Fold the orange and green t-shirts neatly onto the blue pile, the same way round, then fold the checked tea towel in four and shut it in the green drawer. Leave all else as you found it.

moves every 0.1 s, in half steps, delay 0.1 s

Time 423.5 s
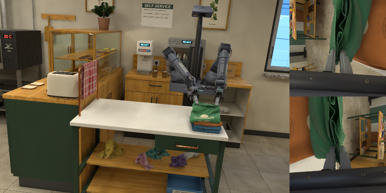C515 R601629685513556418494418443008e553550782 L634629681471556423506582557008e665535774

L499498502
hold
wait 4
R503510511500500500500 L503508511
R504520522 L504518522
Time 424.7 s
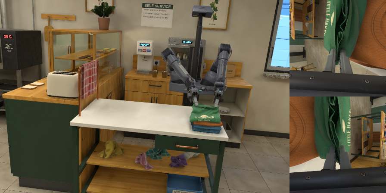C515 R602635690513557419494419442008e551552782 L635635686471557423506581558008e664535773

R504518524 L504516524
R503514526 L504512524
R503510526500500500500 L504510524
R502510523 L501510525
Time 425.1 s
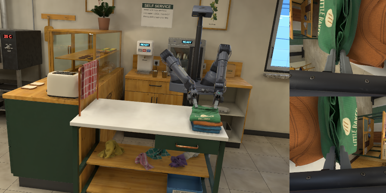C515 R603639695513557419494419442008e549555782 L636639692471557423506581558008e663536773

R502510523 L501510525
R502510523 L502510523
R503514518 L501516517
R501520511 L501520511
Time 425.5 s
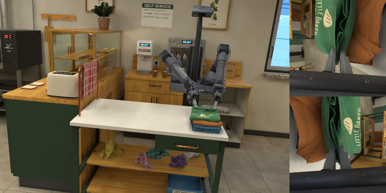C515 R603641699513557419494419442008e547556782 L636641696471557423506581558008e662536773

R500522506 L502522507
R500520506 L501518504
R501510504 L501510504
L501502502
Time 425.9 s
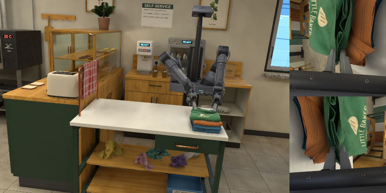C515 R603646701513557419494419442008e546561781 L636646697471557423506581558008e661540771

hold
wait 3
R500502500 L500502500
R500506500 L500506500500500500509
R500504500
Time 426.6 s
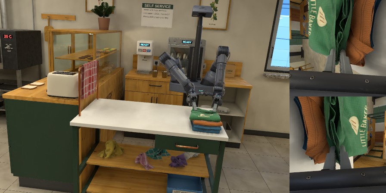C515 R603647701513557419494419442008e547561781 L637646697471557423506581558008e661540771

R500498500500500500507 L500500500500500500510
R500496500 L500498500500500500506
R500496500500500500514 L500496500500498500511
R500496500
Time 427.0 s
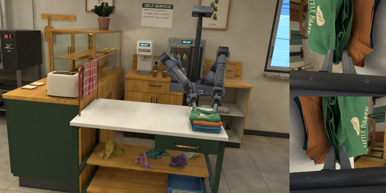C515 R603647700513558419494419441013e547562780 L636647696471558424506581559018e661541771

L501496502
R501498511 L501498511
R503500520 L503500520
R502500523 L502500523
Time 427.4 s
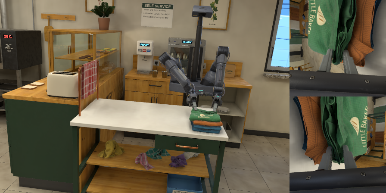C515 R603647701513558419494419441022e547561781 L637647697472558423506581559022e660540771

R502500523 L502500523
R502500523 L502500523
R504502524 L504500524
R504502524 L504500524
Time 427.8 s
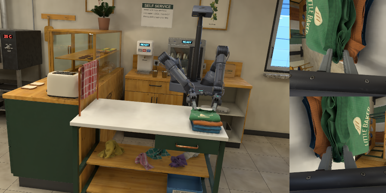C515 R604647705513558419494419441022e545561781 L637647702472558423506581559022e660539772

R504500524 L502500523
R503500526 L503500526
R502500528 L502500528
R502500530 L502498528
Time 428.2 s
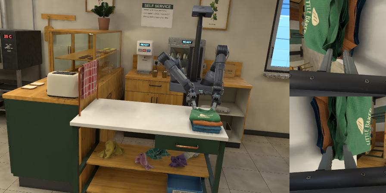C515 R604648711513558419494419441022e544561782 L638647707472558423506581559022e659538773

R502498528 L502498528
R503498526 L504500528
R505496526 L503496526
R503482526504500499500 L503482526504502499500
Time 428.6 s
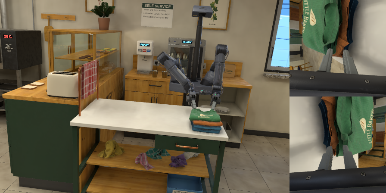C515 R605648717513558419494419441022e543561782 L639648713472558423506581559022e658536774

R504466524511500499500 L502466523511502499500
R504456522513500499500 L502456521513500498500
R503456520515500500500 L503458520515500498500
R503458520515500498500 L503458520515500500500
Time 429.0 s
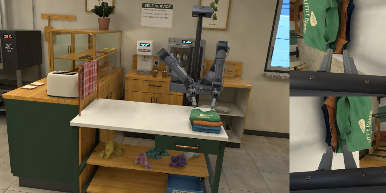C515 R606642721513562423494423437022e543552785 L639641717472563427507577564022e661529779

R501460517513500498500 L503460520513500499500
R501476513 L501476513
R500492506
R500500500502500501500
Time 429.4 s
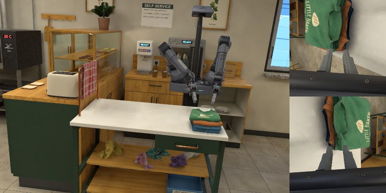C515 R606634724514569429493429430022e544542790 L639634721472569433507571570022e666520786

R500498500 L499498502500500500500
hold
hold
hold
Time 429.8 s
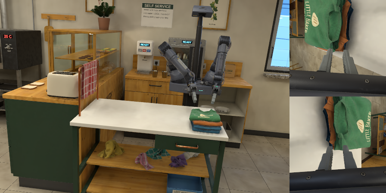C515 R606634724514569429493430429022e545541790 L639634721472569433507571570022e665520786

R501494502 L500494500
R501482502e502484499 L502482501e505486497
R501470502e501472496 L501470502e503472497
R499468502e501472496 L501468502e499470496
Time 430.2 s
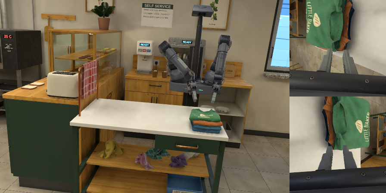C515 R606631724514569429493429429022e545539790 L639631721472569433507571570022e666519787

R499478502e501482498 L499478502e499480496
Re501494498
hold
hold
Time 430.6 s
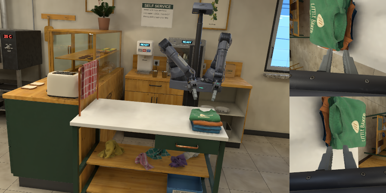C515 R606628724514569429493430429022e545535790 L639628721472569433507571570022e666514786

hold
hold
R479472502505504504500 L487478517509504505500
R457444504513508506503 L474458532518510509503
R450430508517510507500 L472450540519512512500
